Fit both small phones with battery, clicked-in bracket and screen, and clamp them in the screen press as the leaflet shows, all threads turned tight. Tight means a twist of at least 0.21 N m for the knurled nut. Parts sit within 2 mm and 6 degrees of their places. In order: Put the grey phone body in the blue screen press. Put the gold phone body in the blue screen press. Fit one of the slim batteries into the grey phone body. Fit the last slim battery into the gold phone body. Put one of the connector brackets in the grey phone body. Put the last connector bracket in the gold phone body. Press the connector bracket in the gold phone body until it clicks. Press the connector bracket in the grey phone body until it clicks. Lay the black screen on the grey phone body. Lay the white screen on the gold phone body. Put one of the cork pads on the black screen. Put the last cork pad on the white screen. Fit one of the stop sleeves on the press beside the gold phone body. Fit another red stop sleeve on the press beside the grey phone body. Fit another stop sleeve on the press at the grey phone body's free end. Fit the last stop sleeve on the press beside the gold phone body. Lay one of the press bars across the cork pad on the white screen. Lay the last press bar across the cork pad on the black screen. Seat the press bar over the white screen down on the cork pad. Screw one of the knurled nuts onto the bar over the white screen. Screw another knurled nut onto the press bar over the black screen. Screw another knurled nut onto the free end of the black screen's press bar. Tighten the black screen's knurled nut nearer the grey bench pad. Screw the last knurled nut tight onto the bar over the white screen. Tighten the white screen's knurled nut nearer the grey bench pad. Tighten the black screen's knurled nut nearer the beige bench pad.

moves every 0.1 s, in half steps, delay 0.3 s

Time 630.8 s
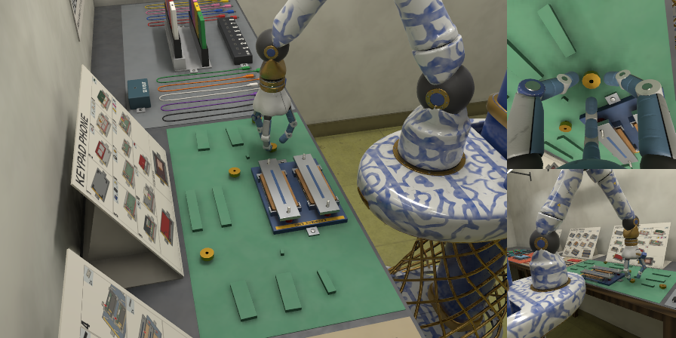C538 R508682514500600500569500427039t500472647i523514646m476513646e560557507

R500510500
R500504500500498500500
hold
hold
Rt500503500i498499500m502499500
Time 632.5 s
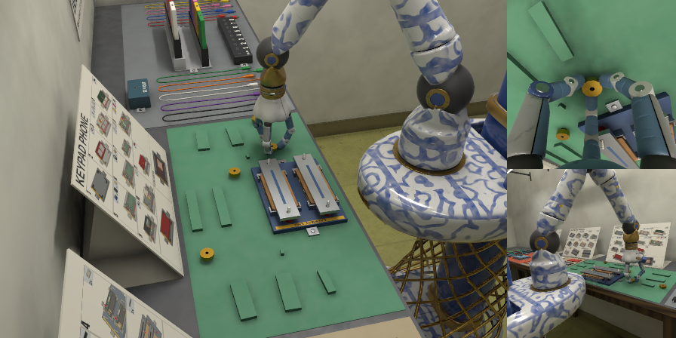C538 R508685514500600500569500428022t500482646i517510646m483510646e557558508

hold
hold
R500496500
R500492500
R502480499
R503466498500496500500
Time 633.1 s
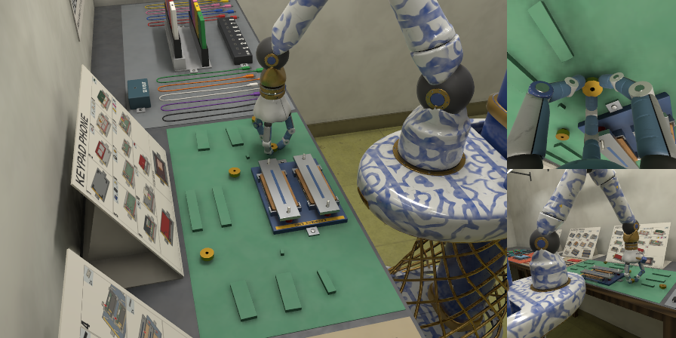C538 R508685514500600500569500428022t500482646i517510646m483510646e557558508

R510452489500484500500
R520446480500470500500
R534452464500448500500t500508496i489494494
R541466454499430498500t500509496i488493493m512494494
R539482458499436498500t500510495i486492492m513493493
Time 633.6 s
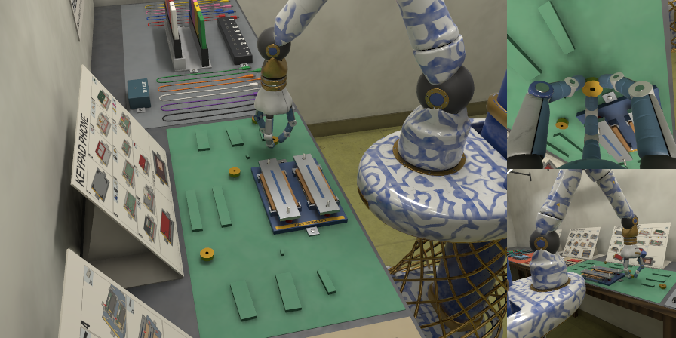C538 R509678513500600500573500432022t500482646i517510646m483510646e563555505

R531494468499448498500t500511495m514492492
R528500470497454499500e524496515
R530500469497454499500m514493493e527502545
R531500468499452498500e528506558
R526500471498456501500e522508552
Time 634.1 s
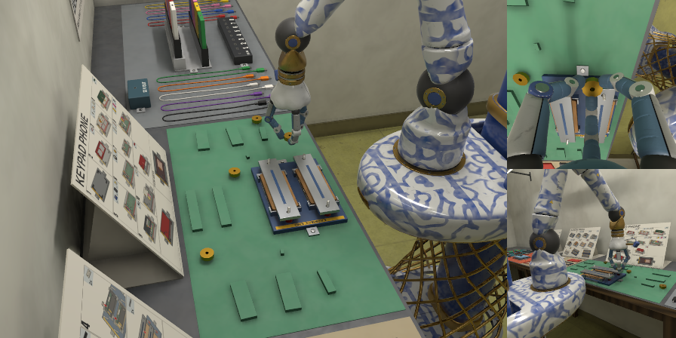C538 R519670502500600500599500484021t500482646i517510646m484509646e577549500

R516504477498468501500e511508538
R510508486498480501500e501506523
Rt500507497i490494495m509495496
hold
hold
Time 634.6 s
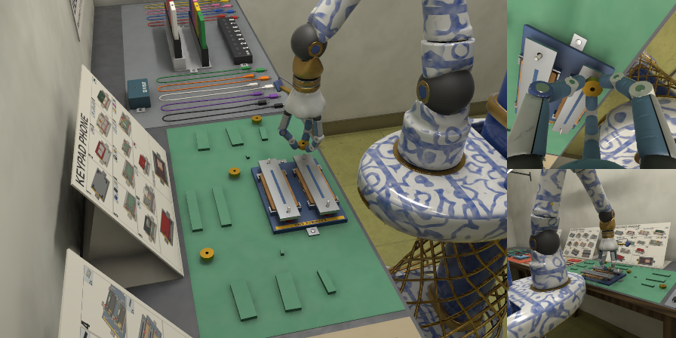C538 R526671495500600500598500521021t500482646i517510646m484509646e581550511

R501502497499500498500
R501504497e494506513
R500508500e493508519
R500512500e489510519
R500514500e486510519
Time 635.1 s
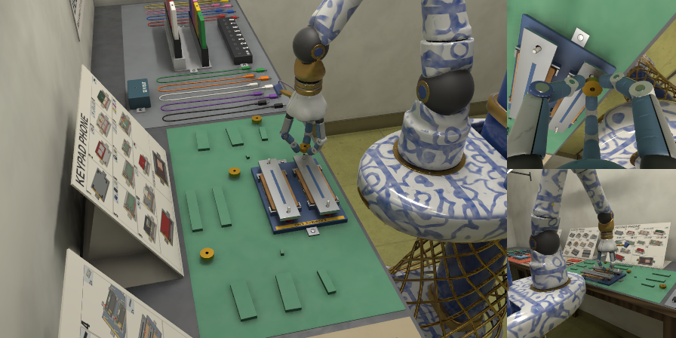C538 R527672494500600500597500524022t500482646i517510646m483510646e580551512

R501514497e488510518
R502512499e490510514
R500508500e492508513
Rt500509496i487493494m511495495e495504508
R502502499t500510496i486493493m512494494
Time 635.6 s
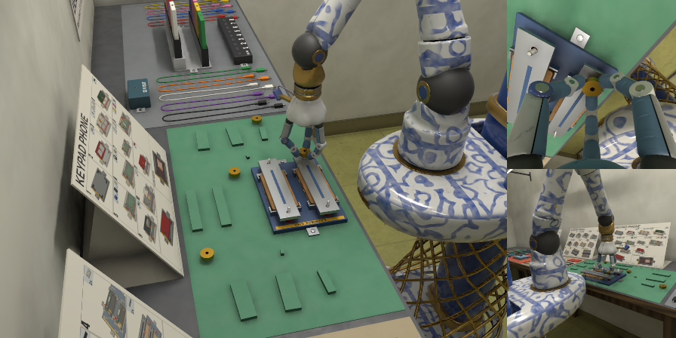C538 R527675494500600499597500523022t500482646i517510646m484510646e578553517

Rt500511495i485492492m514494493
hold
R502502499500508500500t500513494i482490491m516492492e498502504
R502504499500548500500t500514493i480489489m518491490e496500498
R502504499502592499500t500515493
R502504499501610497500i479490488
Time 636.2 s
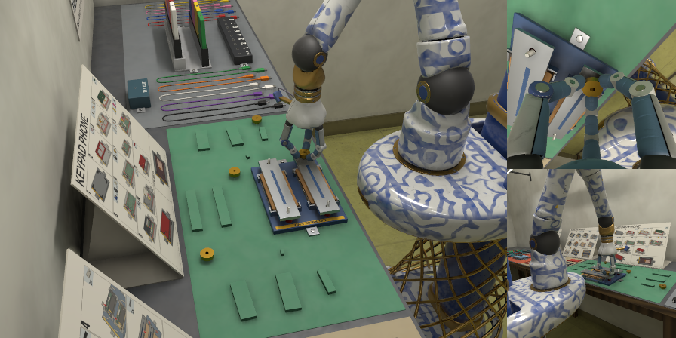C538 R526676494500600500597500522021t500482646i517509646m484509646e577554519

R502502499502614499500
R502502499502614499500
R503502498500614500500
R503502498500616500500
R503500498502616499500
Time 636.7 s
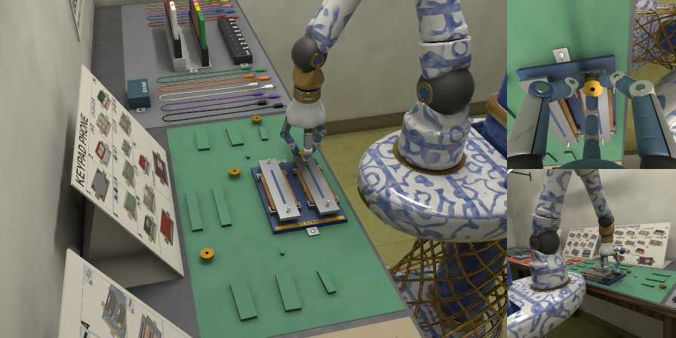C538 R526676494500600500579500439020t500482646i518509646m485509645e576551508

R502500496501614497500
R502502496499614498500
R502502496500614500500
R499500496502614499500
R499500496500614500500
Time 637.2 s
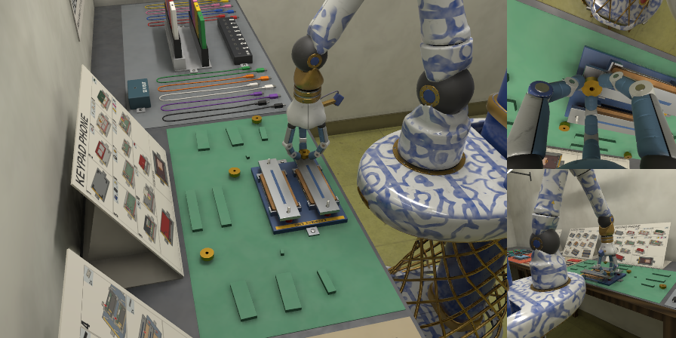C538 R526676494500600500482500402021t500482646i517508645m485508645e576549500

R499502496500614500500t501516492i480491490m518493491
R499502496500614500500
R498500497500614500500
R498500497500614500500
R496502498502614499500
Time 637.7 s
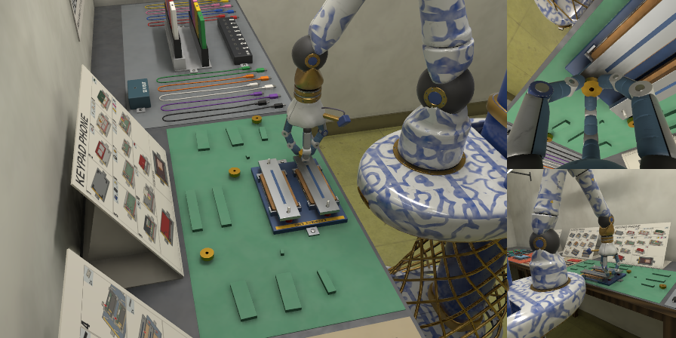C538 R527676494500600500405500470021t500482646i516509645m484508646e575548496

R496500498503614501500t501516492i482489489m520493490e499502496
R496500498501614502500
R497500499501614502500
R497500499500616500500
R497500499500614500500
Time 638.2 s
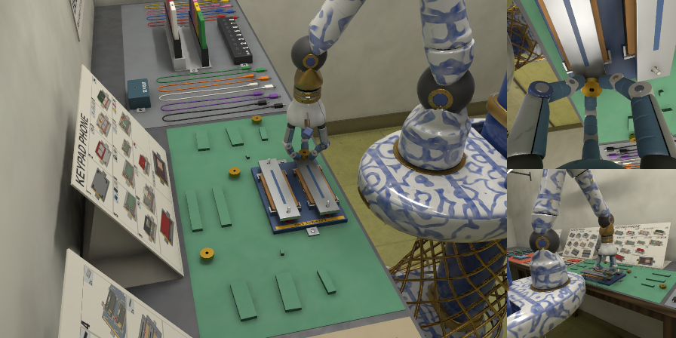C538 R527676494501600500429500570021t500482646i516509646m483508646e575548493

R498500501501614502500
R498500501503614501500
R500500500502614499500
R501500502500614500500
R501500502501614502500
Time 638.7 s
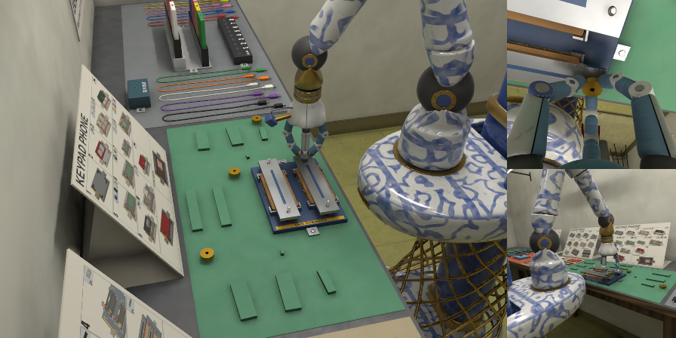C538 R527676494500600500529500596021t500482646i517509646m484509646e575548490

R501500502503614501500
R503502501502608499500
R504502502502578499500
R504500502502550499500
R504500502500538500500
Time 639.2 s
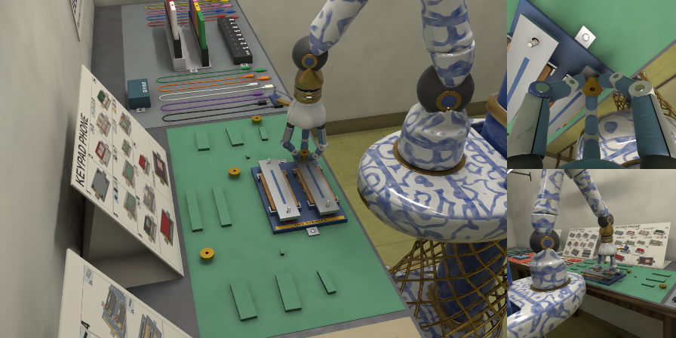C538 R526676494500600500598500519021t500482646i517509646m485509646e575548488

R504500502500534500500
R504500502502534499500
R504500502502534499500
R504500502502526499500
R504500502500512500500
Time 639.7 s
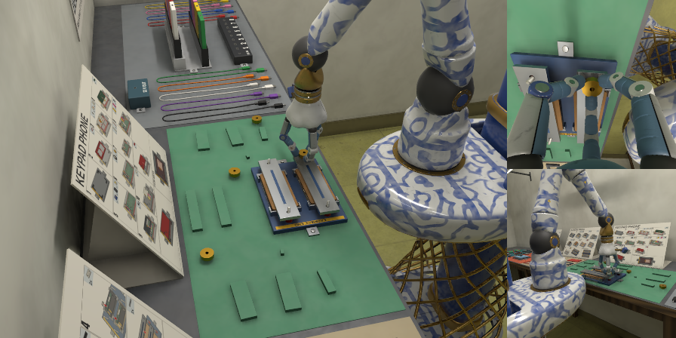C538 R526676494500600499596500473021t500482646i517509646m484509646e573549476

hold
hold
Rt500508497i489495495m510496496e498504487
R504500502502498499500t500499500i500499500m501500500
R504500502502492499500i501500500m499500500
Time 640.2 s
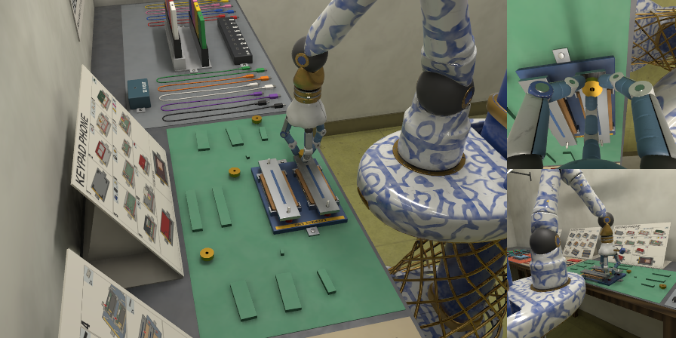C538 R526676494500600499591500458021t500482646i517509646m484509646e572550471

R504500502500482500500t500499500i502501500m499501500
R504500502499450498500t500499499m499502499
R503500501499416498500t500498499i503501500m499502499
R500500500499396498500t500495499i503502500m497503499
R500498500500388500500t500495500i503502500m497503500
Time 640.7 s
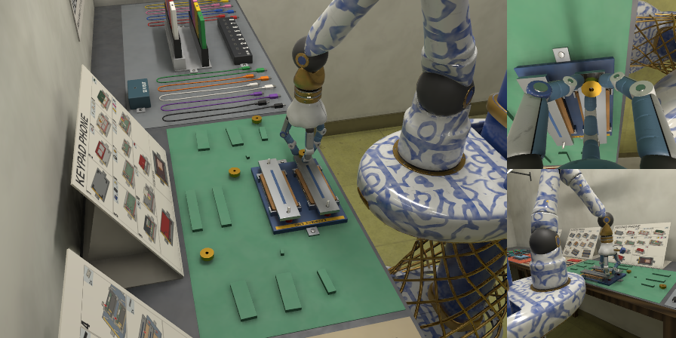C538 R527676494500600500595500469026t500479647i518510646m481509647e572550471

R497498499498388501500
R500498500497388499500t500499501m499501501
R500498500499388498500i501501501
R499498498499388498500
R497500499497386499500
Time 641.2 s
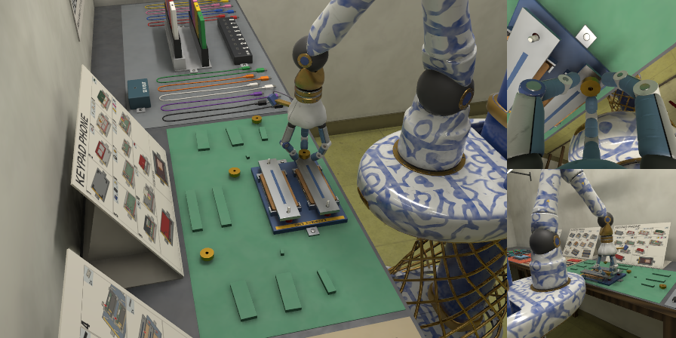C538 R527676494500600500577500564035t500474646i522512646m478513646e574549477

R498500501497388499500
R500498500498388501500
R499500498498388501500
R500500500499388498500
R500500500499388498500
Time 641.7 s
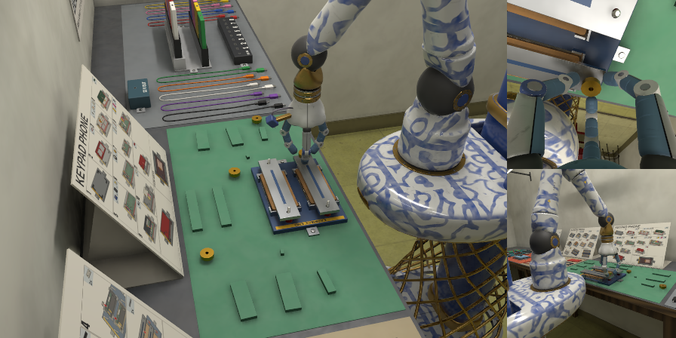C538 R526675494500600500479500598036t500474647i523513647m478513647e574548481

R499500498498388501500
R499500498498386501500
R500500500499388498500
R501500502499388498500
R502500499500388500500
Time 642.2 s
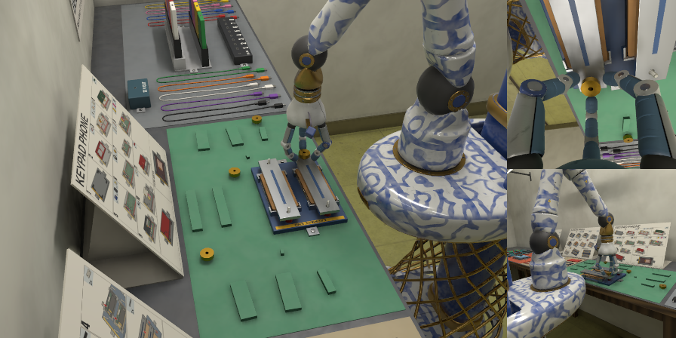C538 R526675494500600500404500528036t500474647i523513647m478513647e575548484

R502500499500386500500
R502500499499386498500
R500500500497388499500
R501500502497388499500
R501500502500386500500
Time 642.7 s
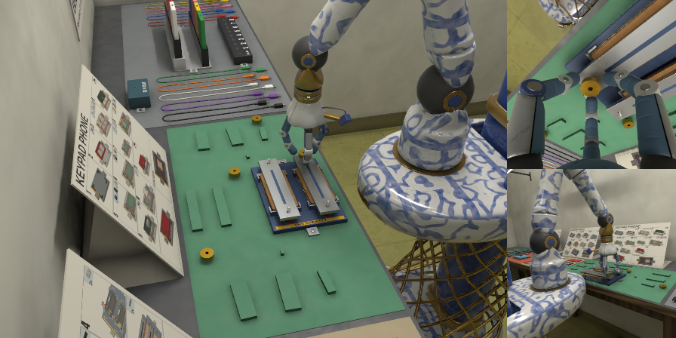C538 R526676494500600500431500428036t500474647i523513647m478513647e575548486

R500500500500386500500
R500500500498388501500
R501500502498388501500
R501500502500390500500
R500500500500404500500
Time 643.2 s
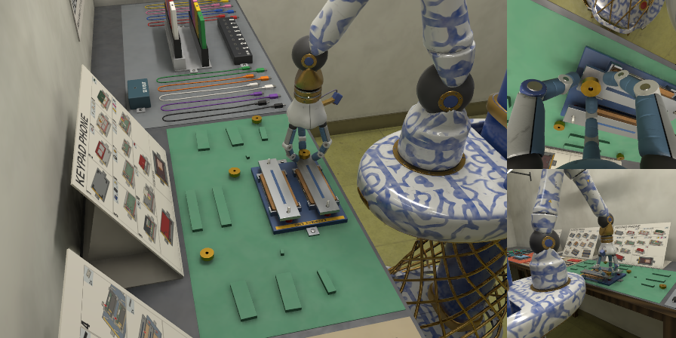C538 R527676494500600500532500405036t500474647i523513647m478513647e575548488

R500500500499418498500
R501500502499426498500
R500500500498442501500e503500527
R500500500498460501500e506502546
R501500502498466501500e505504552
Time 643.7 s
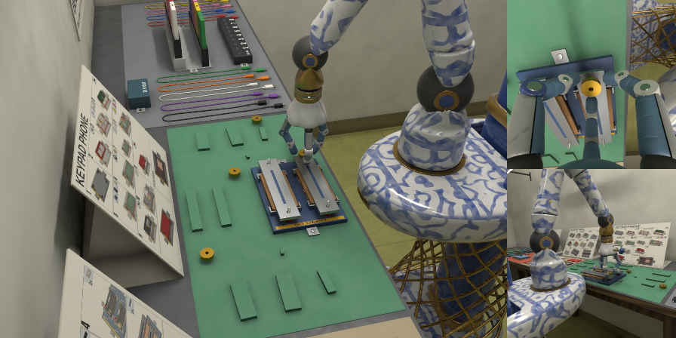C538 R527676494501600500595499469036t500474647i523513647m478513647e575548490

R499500498498466501500e505506552
R499498498500466500500e505510554
R499498498500466500500e506512556
R499500498498474501500
R500500500498488501500e501506521
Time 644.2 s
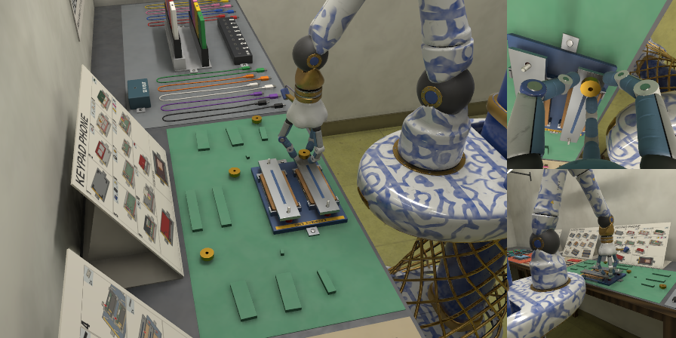C538 R527676494500600500600500508036t500474647i523513647m478513647e576550504

R500500500
hold
hold
Rt500506500i495497500m505497500
hold
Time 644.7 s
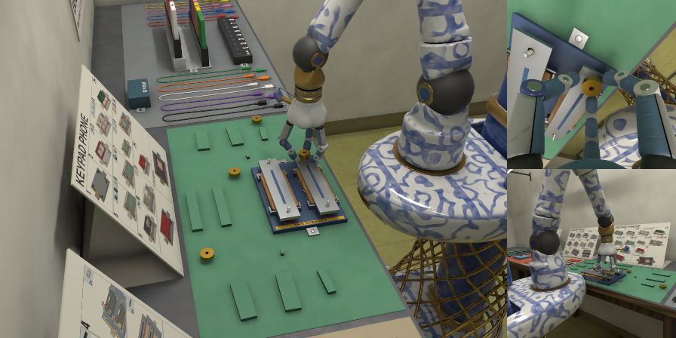C538 R527676494500600500597500523036t500474647i523513647m478513647e577551510

Rt500506500i495497500
Rt500506500i494497500m505497500
Rt500501500i494497500m505497500
Rt500502499i498499499m501499500
Rt500508496i491494494m508495495
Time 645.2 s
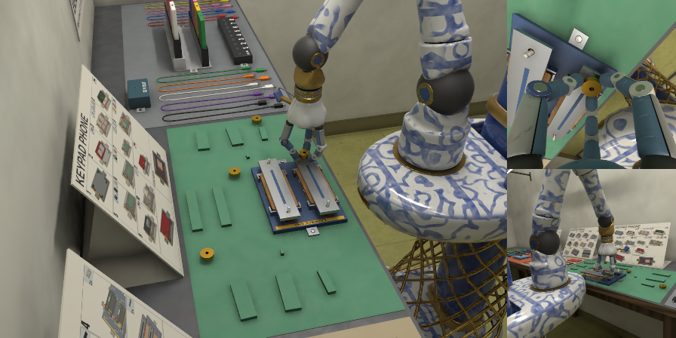C538 R527676494500600500597500523024t500480648i517510648m483510647e577551510

Rt500515493i483490490m515491491
Rt500519491i478488487m521489487
Rm520489488
R500498500500526500500
R502498499500572500500t500517492
R502498499502602499500
R502498499502612499500
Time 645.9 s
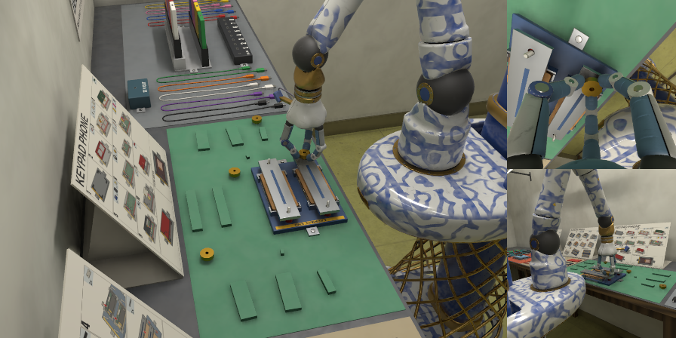C538 R527676494500600500598500520021t500481647i516509647m484509646e577551509

R502498499500614500500
R502498499500614500500
R501500497501614497500
R501498497501612497500
R501498497502614499500
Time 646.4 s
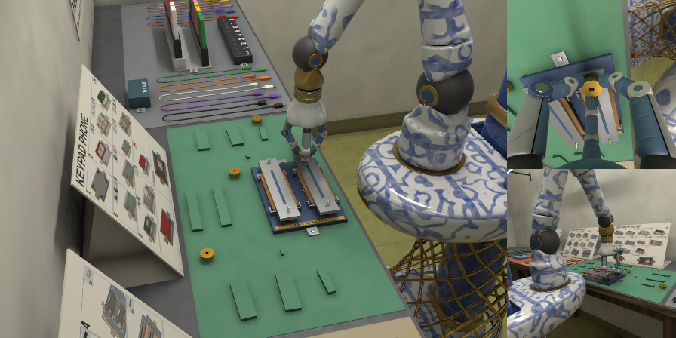C538 R527676494500600500571500430021t500481647i516508647m485509646e576549501

R501500497502614499500
R501500497500614500500
R501498497500614500500i478492488m518487489
R499498498502612499500
R499500498502614499500e499500496
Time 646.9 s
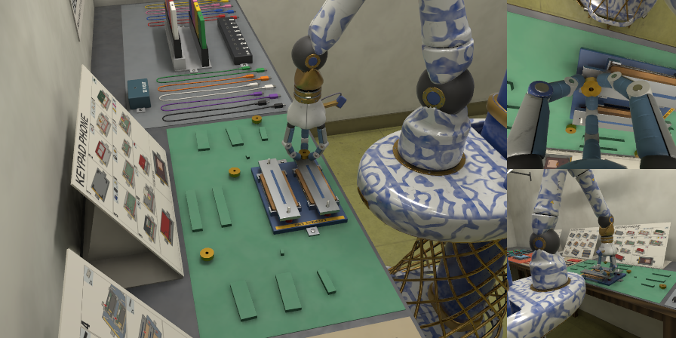C538 R527676494501600500471500404021t500481647i517507646m485510646e575549496

R499498498501612502500
R497498499500612500500
R497500499500612500500i479493489m519486488
R497498499502614499500
R500498500502614499500
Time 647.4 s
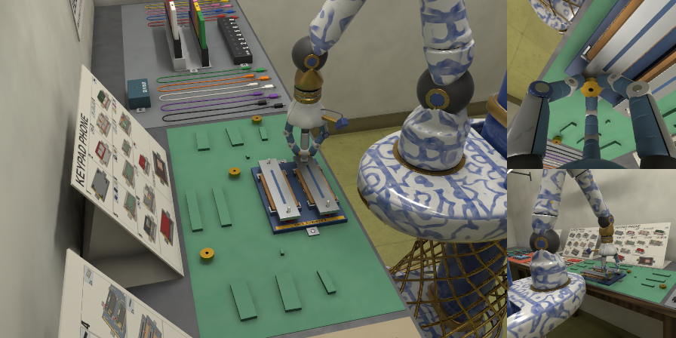C538 R527676494500600500402500481021t500481647i516507646m484509647e575548494

R500500500500612500500
R500498500501612502500
R500498500503612501500
R500498500502612499500
R503498501500614500500
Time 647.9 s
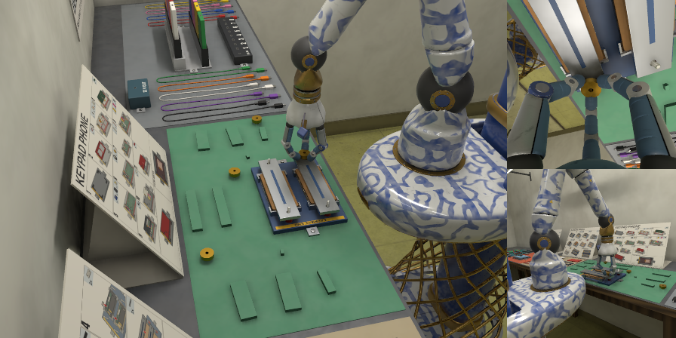C538 R526676494500600500437501578021t500482647i515508646m483509647e575548491

R503498501501612502500
R503498501502614499500
R503500501502612499500
R504500499502612499500
R504498499501612502500
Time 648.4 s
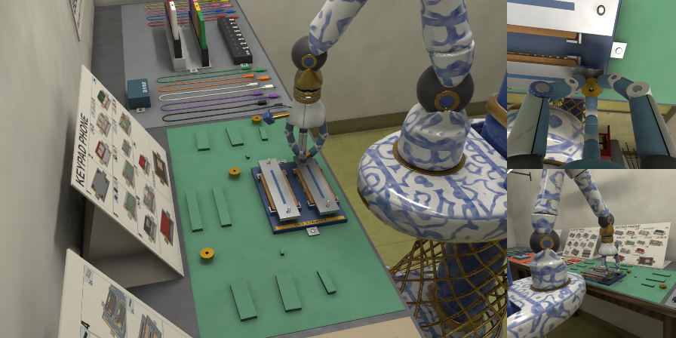C538 R526676494500600500540500592021t500482647i515508647m483509647e574548489

R503500498502614499500e502498499
R503500498502598499500e497500492
R503500498502564499500
R503500498500542500500
R504500499500536500500i478493488m520486487
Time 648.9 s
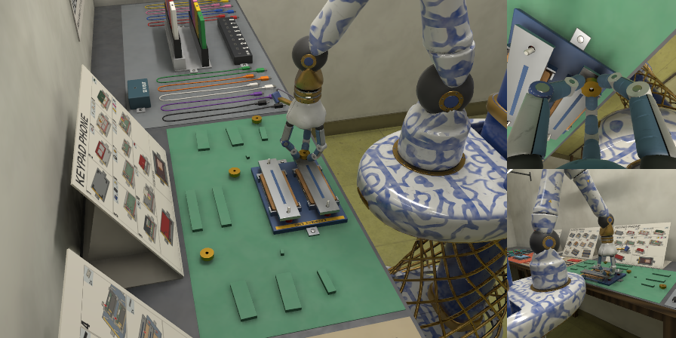C538 R526676494500600500600500509021t500482647i515508647m484509647e574548487

R504498499502536499500
R503498498502536499500
R502498499502530499500
hold
R502498499500502500500
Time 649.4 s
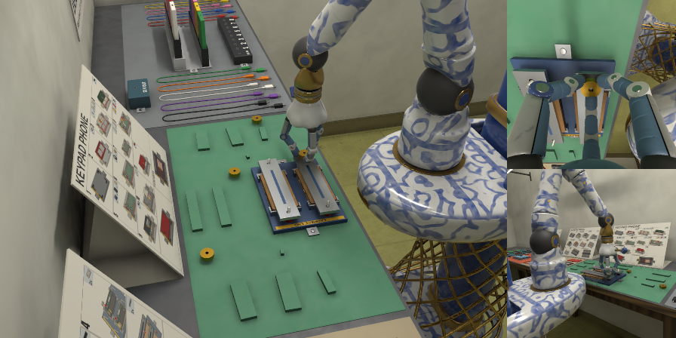C538 R527676494500600499595500467021t500481647i515508647m483509647e573550474

hold
hold
Rt500510496i488496495m512492494e500502488
R502498499500496500500t500501500i499500500m501499500
R502498499500492500500t500499500i501500500m499500500
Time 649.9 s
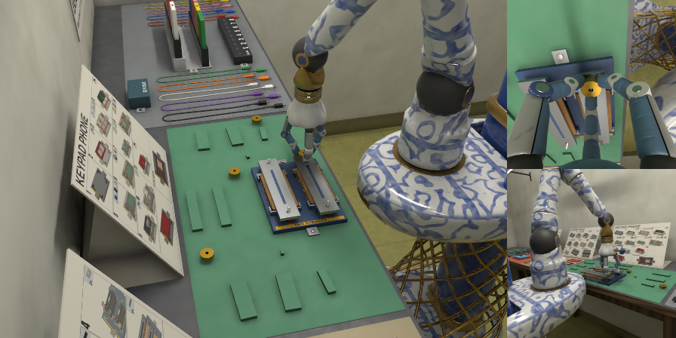C538 R527676494500600499591500458021t500481647i515508647m483509647e572550471

R502500499500482500500t500499500i501501500m499501500
R500500500500450500500t500499499i501501499m499501499
R500500500499416498500t500498499i502501499m498502499
R500498500499398498500t500495499i506504500m495503500
R500498500500390500500i505503500m496503500
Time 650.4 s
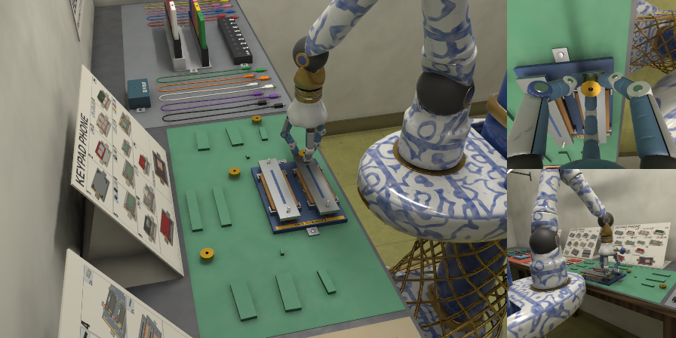C538 R527676494500600500595500469026t500478648i517509647m481510647e572550471

R500500500498388501500t500498500m498502500
R498500501497388499500
R498498501499388498500
R500498500500388500500
R499500498498388501500
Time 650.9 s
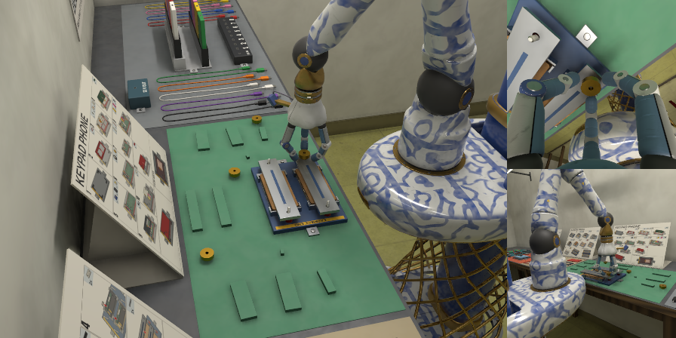C538 R527676494500600500577500564036t500474647i522512647m477513647e573549477

R497500499497386499500
R498500501499388498500
R500500500499388498500
R500498500497388499500
R499498498498388501500
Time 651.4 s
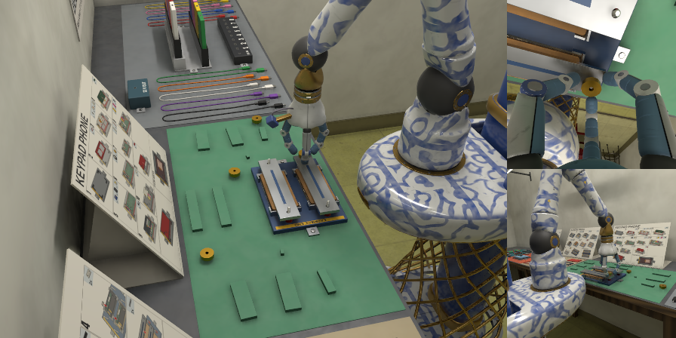C538 R526676494500600500479500598036t500474647i522513647m478513646e574549481

R500500500498386501500
R502500499499388498500
R502500499499386498500
R500500500499386498500
R500500500498388501500
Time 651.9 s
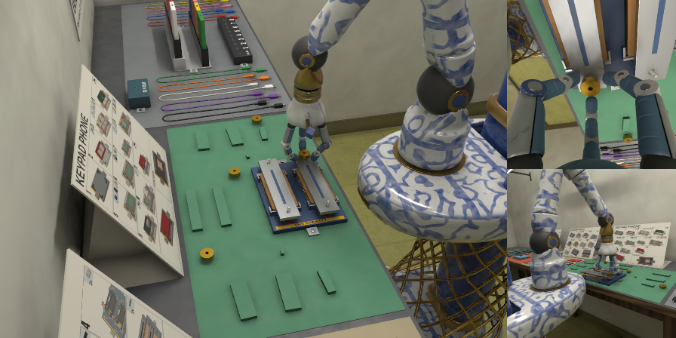C538 R526676494500600500404500528036t500474647i522513647m478513646e574548484

R502500499498388501500
R502500499499388498500
R500500500499388498500
R501500502500386500500
R503500501498386501500
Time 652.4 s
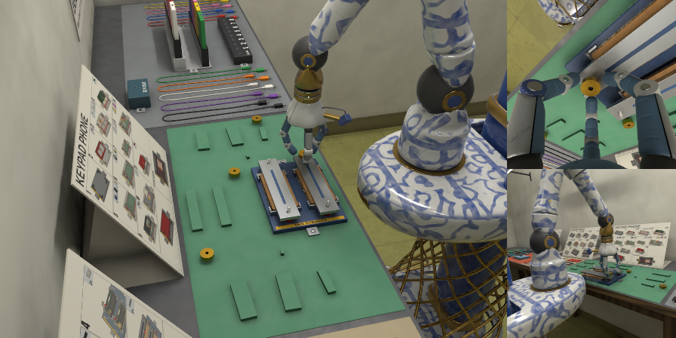C538 R527676494500600500431500428036t500474647i522513647m478513646e574548487

R501500502498388501500
R501500502500388500500
R500500500500388500500
R500500500499390498500
R499500503499400498500
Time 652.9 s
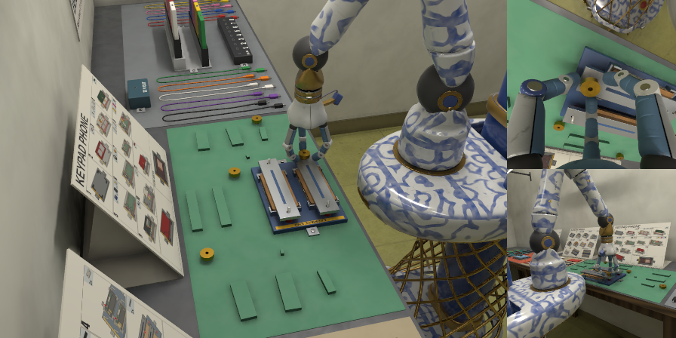C538 R527676494500600500532500405036t500474647i522513647m478513646e575548489

R501500502498410501500
R500500500498422501500e503500515
R500500500500442500500e503502534
R500500500500458500500e505504547
R500500500498464501500e506506553
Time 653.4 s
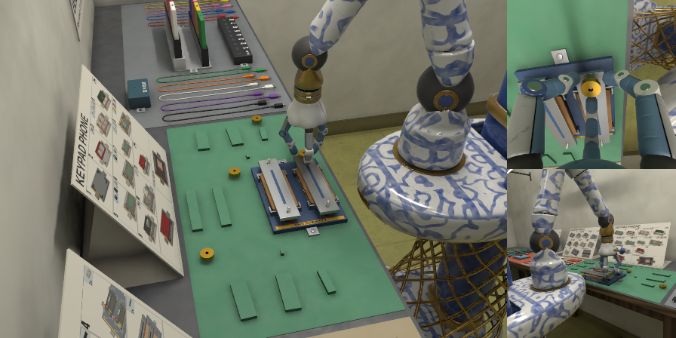C538 R527676494500600500596500472036t500474647i522513647m478513646e575548491

R500500500498466501500e505508554
R500500500497466499500e506510556
R499498498497468499500e503512553
R497498499498482501500
hold
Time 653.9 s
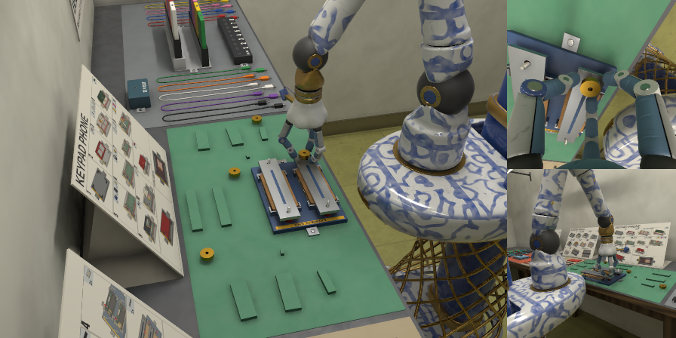C538 R527676494500600500599500512036t500474647i522513647m478513646e576550505

R502500499500500500500
hold
R500500500
Rt500501500i499500500
Rt500505500i495498500m504497500
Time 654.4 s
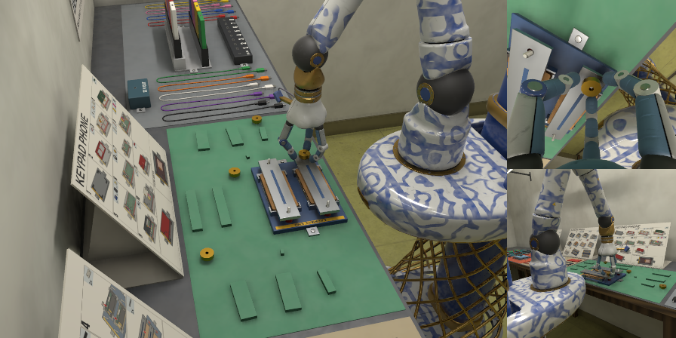C538 R527676494500600500597500523036t500474647i522513647m478513646e577551509

Rt500505500
Rt500505500i495497500m504498500
Rt500505500i495497500m504498500
Rt500501500i499499500m504498500
Rt500500499m504498500
Rt500503499i496498498m502499499
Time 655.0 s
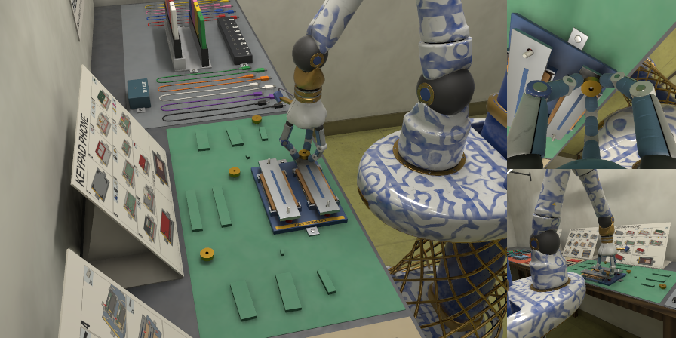C538 R527676494500600500597500523025t500480647i518510647m482510647e577551509

Rt500510496i488493494m509495495
Rt500515494i483490491m514492492
hold
R500500500500530500500e501500502
R502500499502576499500
R502500499502604499500t500512495m513491493
R501500497502612499500t500514494i483491491m515490492
R501498497500614500500t500516493i480490489m517489490
